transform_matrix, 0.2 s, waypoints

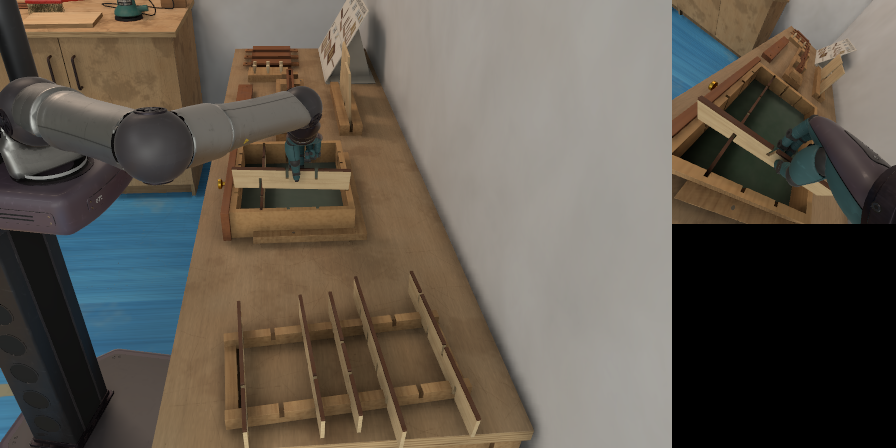R 462 245 129, -1 2 -100, -16 99 2, 1, tips 15 38 124, 24 54 125, 6 53 125, -10 40 63, -20 36 58. Base. Camera 669 -797 724, -9 82 -57, 99 13 2
matrix: -0.987 -0.163 -0.006 0.462 -0.163 0.986 0.017 0.245 0.004 0.018 -1.000 0.129; gripper: 0.001; thumb: 0.015 0.038 0.124; index: 0.024 0.054 0.125; middle: 0.006 0.053 0.125; ring: -0.010 0.040 0.063; little: -0.020 0.036 0.058
base: 0.000 0.000 0.000

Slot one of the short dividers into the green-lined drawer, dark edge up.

matrix: -0.977 -0.211 -0.012 0.458 -0.211 0.977 0.024 0.274 0.006 0.026 -1.000 0.128; gripper: 0.000; thumb: 0.017 0.055 0.117; index: 0.022 0.045 0.121; middle: 0.005 0.045 0.120; little: -0.019 0.036 0.058
